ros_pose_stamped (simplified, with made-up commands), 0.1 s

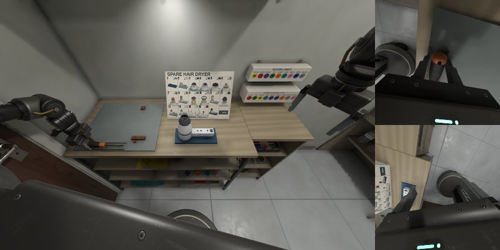R 485 -310 341, 0 0 -100, -73 -69 0, 110. L 381 627 27, 1 -2 -100, 98 20 0, 42. Base. Camera 126 17 637, 64 14 -76, 21 -98 0
right_pose: {position: {x: 0.4849, y: -0.3099, z: 0.3414}, orientation: {x: 0.919, y: -0.395, z: 0.003, w: 0.001}}
right_gripper: {position: 0.1100}
left_pose: {position: {x: 0.3812, y: 0.6265, z: 0.0270}, orientation: {x: 0.631, y: 0.775, z: -0.005, w: 0.010}}
left_gripper: {position: 0.0420}
base: {forward: 0.0000, left: 0.0000, turn_left: 0.000}

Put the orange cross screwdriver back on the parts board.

right_pose: {position: {x: 0.4849, y: -0.3100, z: 0.3412}, orientation: {x: 0.919, y: -0.395, z: 0.002, w: 0.001}}
left_pose: {position: {x: 0.3813, y: 0.6265, z: 0.0271}, orientation: {x: 0.631, y: 0.775, z: -0.005, w: 0.010}}
left_gripper: {position: 0.0419}
